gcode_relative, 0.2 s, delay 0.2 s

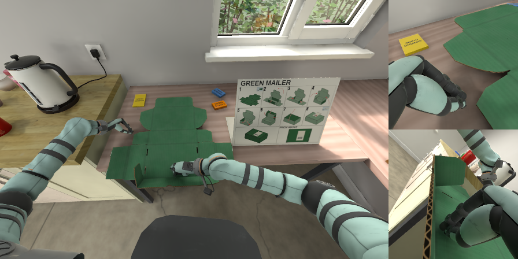R 338 105 829, 6 44 -90, 11 89 44, 0, tips 10 38 101, 18 38 104, 3 42 105. L 524 353 857, 0 -60 -80, -100 -1 1, 0, tips 12 -34 104, 18 -40 105, 3 -41 105. Base. Head 4 46. Camera 115 7 1406, 63 5 -78, 7 -100 -1

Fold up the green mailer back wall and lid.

T2 G91 G1 X3.4 Y-28.7 Z-1.3 A-7.1 B-0.3 C-1.9 S0.0
T2 M100 (index) 0.8 -1.0 -0.1
